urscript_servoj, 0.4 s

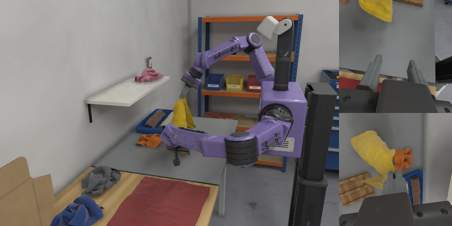R joints 157 25 48 109 -43 -66 -12, 514 -84 333, 50 5 -86, 86 5 50, 3. L joints 106 73 65 114 -28 -63 -52, 450 170 148, 0 -74 -67, -100 1 0, 50. Torso joints 715. Base. Camera 148 1323 732, 28 -90 -32, -96 -29 -3
servoj([2.7342, 0.4290, 0.8316, 1.8940, -0.7438, -1.1589, -0.2044]) # right
rq_move(248) # right
servoj([1.8434, 1.2688, 1.1413, 1.9900, -0.4846, -1.0925, -0.9160]) # left
rq_move(120) # left
set_torso([0.715])
set_base([0.000, 0.000, 0.0000])

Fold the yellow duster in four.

servoj([2.7380, 0.5359, 1.0495, 1.9256, -0.8459, -1.3037, -0.1311]) # right
rq_move(246) # right
servoj([1.8436, 1.2694, 1.1411, 1.9905, -0.4856, -1.0920, -0.9158]) # left
set_base([0.000, 0.000, 0.0003])
